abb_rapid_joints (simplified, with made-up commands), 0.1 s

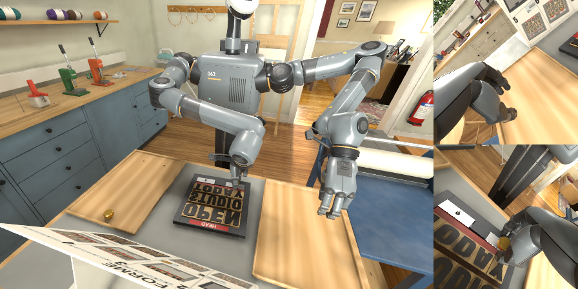R joints 86 10 -78 74 116 -94 -108, 433 127 46, 9 1 -100, -99 -13 -10, 33, tips 16 22 124, 26 72 124, 6 71 125, -13 40 67. L joints 44 113 -64 129 63 -34 52, 513 388 113, 0 0 -100, -100 1 0, 39, tips 16 -18 124, 26 -74 125, 6 -75 125, -13 -40 66. Torso joints 657. Base. Camera 945 201 538, -80 -23 -55, -29 96 2
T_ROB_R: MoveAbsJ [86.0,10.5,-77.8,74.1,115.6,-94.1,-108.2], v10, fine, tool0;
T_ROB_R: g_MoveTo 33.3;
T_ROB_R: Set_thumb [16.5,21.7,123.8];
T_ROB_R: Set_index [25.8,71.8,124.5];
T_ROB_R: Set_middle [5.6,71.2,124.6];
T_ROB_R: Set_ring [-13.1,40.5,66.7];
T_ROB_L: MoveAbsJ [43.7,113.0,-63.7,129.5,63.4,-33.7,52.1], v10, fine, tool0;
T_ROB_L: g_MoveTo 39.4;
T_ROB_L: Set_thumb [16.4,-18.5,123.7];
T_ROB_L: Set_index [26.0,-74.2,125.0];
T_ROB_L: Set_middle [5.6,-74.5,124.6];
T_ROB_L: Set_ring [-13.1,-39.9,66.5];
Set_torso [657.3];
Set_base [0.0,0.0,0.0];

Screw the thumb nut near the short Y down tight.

T_ROB_R: MoveAbsJ [86.0,10.5,-77.8,74.1,115.5,-94.1,-108.2], v10, fine, tool0;
T_ROB_R: g_MoveTo 23.5;
T_ROB_R: Set_thumb [16.5,27.7,123.8];
T_ROB_R: Set_index [25.9,68.6,124.4];
T_ROB_R: Set_middle [5.6,66.2,124.6];
T_ROB_R: Set_ring [-13.2,40.4,66.8];
T_ROB_L: g_MoveTo 39.1;
T_ROB_L: Set_thumb [16.5,-18.6,123.7];
T_ROB_L: Set_index [25.7,-73.9,125.0];
T_ROB_L: Set_middle [5.6,-74.3,124.6];
T_ROB_L: Set_ring [-13.3,-39.9,66.1];
